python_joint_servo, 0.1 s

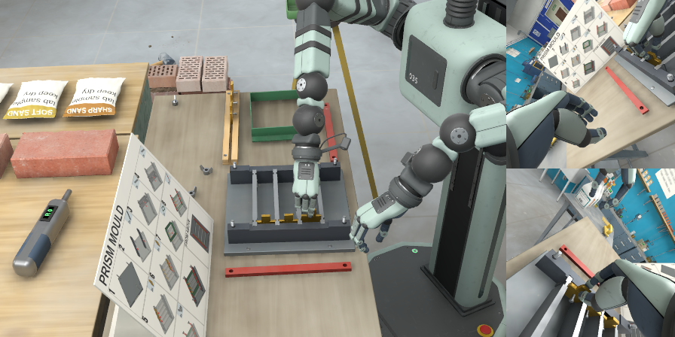R joints 121 -6 46 89 13 -3 -44, 499 137 74, 4 3 -100, 51 86 5, 0, tips 13 31 104, 14 44 106, 5 38 52, -8 36 47. L joints 168 57 8 122 36 -2 -51, 467 330 148, 1 0 -100, -98 19 -1, 22, tips 13 -22 105, 17 -57 105, 3 -56 105, -11 -57 102. Torso joints 720. Base. Camera 996 1094 1065, -28 -73 -63, -92 40 -5
right.servo_j([2.104, -0.100, 0.811, 1.556, 0.226, -0.057, -0.773])
right.gripper.move(0.000)
right.move_thumb(0.013, 0.031, 0.104)
right.move_index(0.014, 0.044, 0.106)
right.move_middle(0.005, 0.038, 0.052)
right.move_ring(-0.008, 0.036, 0.047)
left.servo_j([2.936, 0.990, 0.141, 2.122, 0.624, -0.033, -0.889])
left.gripper.move(0.022)
left.move_thumb(0.013, -0.022, 0.105)
left.move_index(0.017, -0.057, 0.105)
left.move_middle(0.003, -0.056, 0.105)
left.move_ring(-0.011, -0.057, 0.102)
torso.move(0.720)
base.move(0.000, 0.000, 0.000)

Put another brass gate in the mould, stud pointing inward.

right.servo_j([2.080, -0.107, 0.797, 1.553, 0.216, -0.037, -0.781])
right.move_thumb(0.015, 0.041, 0.100)
right.move_index(0.016, 0.034, 0.101)
left.servo_j([2.938, 0.990, 0.140, 2.124, 0.625, -0.032, -0.888])
left.gripper.move(0.021)
left.move_thumb(0.012, -0.022, 0.105)
